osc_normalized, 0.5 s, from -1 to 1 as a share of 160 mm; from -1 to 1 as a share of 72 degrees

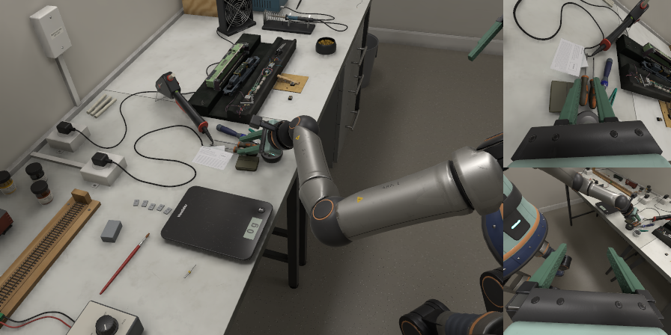R 364 -63 264, -16 84 -52, 98 18 -1, 80. L 628 430 34, 72 39 -57, 69 -52 51, 24. Camera -225 730 796, 69 -26 -68, -41 -91 -7

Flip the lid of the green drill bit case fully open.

[0.000, 0.000, 0.000, 0.000, 0.000, 0.000, -1.00, -0.059, 0.020, 0.087, 0.046, 0.065, 0.000, -0.56]
